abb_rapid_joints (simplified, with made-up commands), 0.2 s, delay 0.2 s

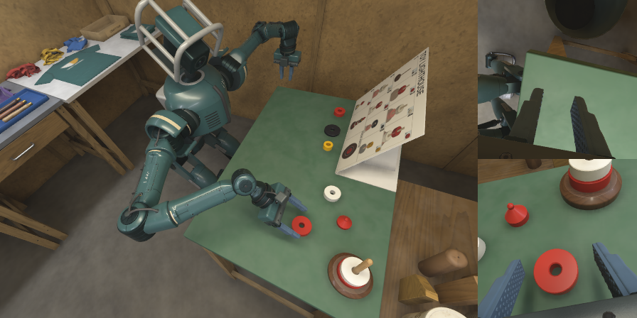R joints 94 69 -86 116 -123 61 52, 554 -293 865, 76 5 -64, 7 -100 0, 76. L joints 147 88 -118 131 111 -111 -44, 279 351 881, -1 1 -100, 100 0 -1, 32. Torso joints 184. Base. Camera 582 -551 1506, -37 49 -79, 88 46 -13
T_ROB_R: MoveAbsJ [93.6,68.9,-86.5,116.5,-123.3,61.0,52.1], v10, fine, tool0;
T_ROB_R: g_MoveTo 76.0;
T_ROB_L: MoveAbsJ [146.9,87.7,-117.9,130.7,111.4,-110.8,-43.9], v10, fine, tool0;
T_ROB_L: g_MoveTo 31.8;
Set_torso [184.0];
Set_base [0.0,0.0,0.0];

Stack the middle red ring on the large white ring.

T_ROB_R: MoveAbsJ [95.1,69.9,-87.8,119.3,-123.4,61.4,53.4], v60, fine, tool0;
T_ROB_L: MoveAbsJ [147.1,87.5,-117.8,130.5,111.6,-111.0,-43.8], v10, fine, tool0;
Set_torso [182.4];
Set_base [-0.2,0.0,0.0];
